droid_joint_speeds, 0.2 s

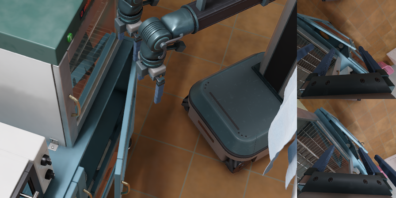R joints -14 141 201 0 -90 14, 771 14 1127, 0 0 -100, 0 100 0, 80. L joints 0 138 204 0 -90 0, 794 171 1127, 0 0 -100, 0 100 0, 80. Torso joints 877. Camera 1259 800 2308, -32 -43 -85, -85 52 6

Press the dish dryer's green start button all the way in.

[0.00, 0.000, 0.000, 0.00, 0.00, 0.00, 0.00, 0.00, 0.000, 0.000, 0.00, 0.00, 0.00, 0.00, -0.100]
